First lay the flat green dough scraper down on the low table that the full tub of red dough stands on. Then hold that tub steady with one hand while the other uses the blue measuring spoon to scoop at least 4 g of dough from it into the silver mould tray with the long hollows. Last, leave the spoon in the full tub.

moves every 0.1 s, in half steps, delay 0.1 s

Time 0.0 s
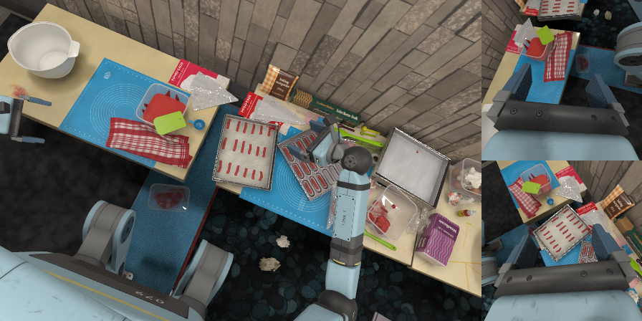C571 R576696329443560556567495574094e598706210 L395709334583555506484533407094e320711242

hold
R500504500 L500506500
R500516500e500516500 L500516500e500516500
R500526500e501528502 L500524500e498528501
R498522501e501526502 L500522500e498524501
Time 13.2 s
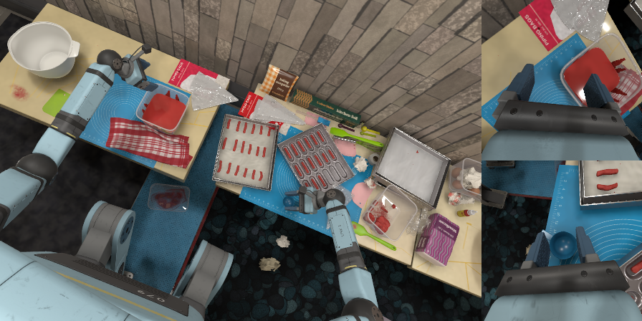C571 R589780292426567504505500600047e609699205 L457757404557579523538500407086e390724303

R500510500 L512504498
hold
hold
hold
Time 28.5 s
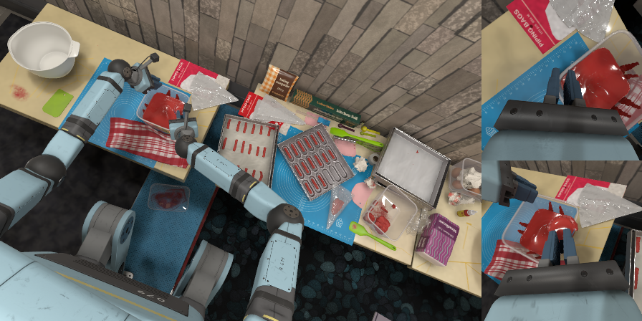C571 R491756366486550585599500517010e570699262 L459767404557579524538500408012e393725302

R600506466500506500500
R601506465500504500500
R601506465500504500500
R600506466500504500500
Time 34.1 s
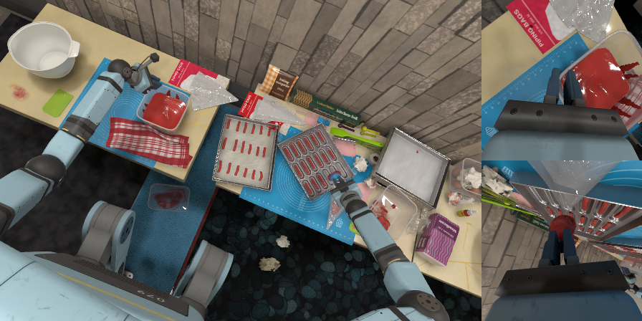C571 R639767312503570571416541463010e624660215 L459767404557579524538500408012e393725302

R511536503e486514539
R511540503500496500500e483516541
R506532503
R502522499
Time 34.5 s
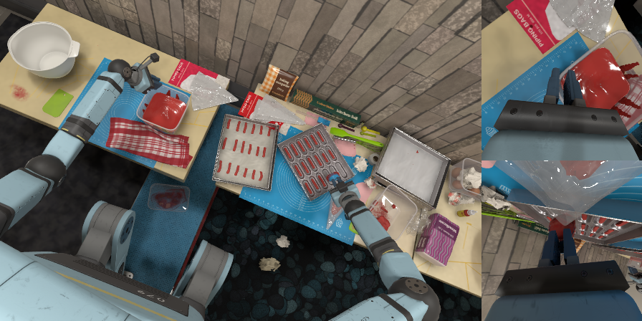C571 R641775312501570572416540462010e621664222 L459767404557579524538500408012e393724302

R500510500
hold
hold
hold
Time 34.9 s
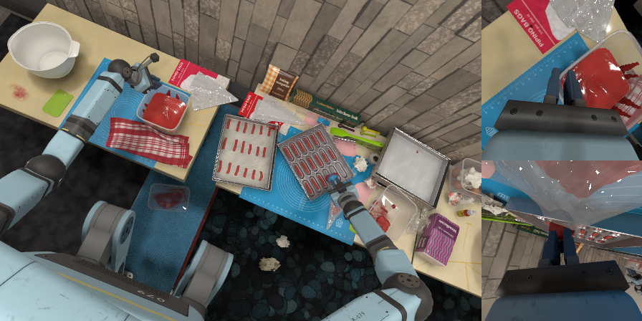C571 R641777312501570572416540462010e621665222 L459767404557579524538500408012e393724302

hold
hold
hold
hold
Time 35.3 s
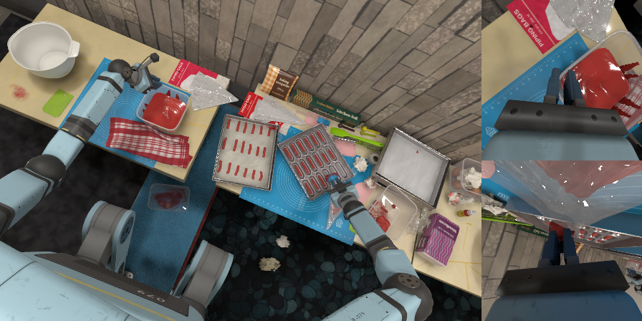C571 R641777312501570572416540462010e621665222 L459767404557579524538500408012e393724302

hold
hold
hold
hold
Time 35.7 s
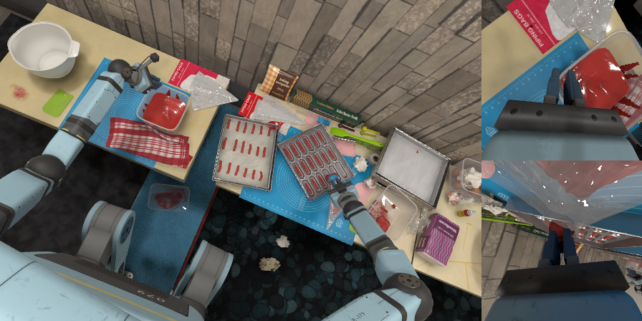C571 R641777312501570571416540462010e621665222 L459767404557579524538500408012e393724302

hold
hold
hold
hold
